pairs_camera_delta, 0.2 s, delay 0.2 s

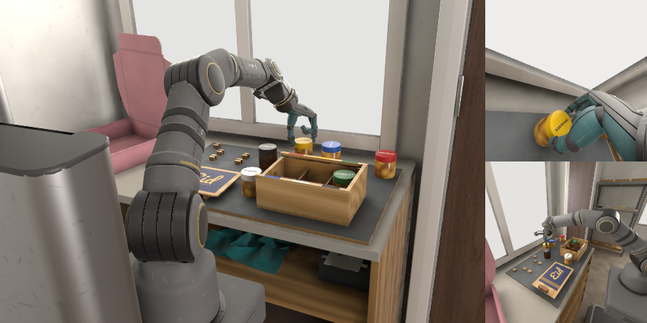R 158 -56 1189, 6 92 40, 93 -19 30, 29, tips 12 11 105, 12 68 105, 5 36 62. Base. Camera 500, -6 -92 -40

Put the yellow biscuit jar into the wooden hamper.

position x=-1 y=-26 z=-16 rotation rx=+0.0 ry=+1.4 rz=+0.6 grip=-16 thumb thumb_x=+1 thumb_y=+9 thumb_z=-1 index index_x=+1 index_y=-9 index_z=-1 middle middle_x=+0 middle_y=+0 middle_z=-5
